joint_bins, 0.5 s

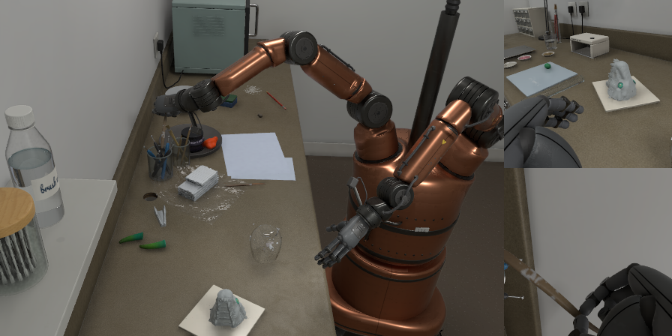R joints 58 28 11 72 89 -60 -128, 253 -773 240, -63 -33 -70, 32 -93 16, 0, tips 15 28 90, 16 43 92, 5 36 58, -8 35 51. L joints -35 60 -9 87 -42 -12 82, 549 -236 117, -7 -70 -71, -100 9 1, 81, tips 12 19 99, 18 -97 100, 3 -98 101, -11 -98 98. Torso joints 27. Camera 1496 -216 957, -81 -18 -56, -25 97 4

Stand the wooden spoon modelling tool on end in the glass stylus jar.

137 145 125 108 101 133 76 0 129 128 129 129 128 127 128 129 127 128 128 128 128 128 128 128 128 128 128 254 128 128 128 128 128 128 128 128 128 128 128 128 127
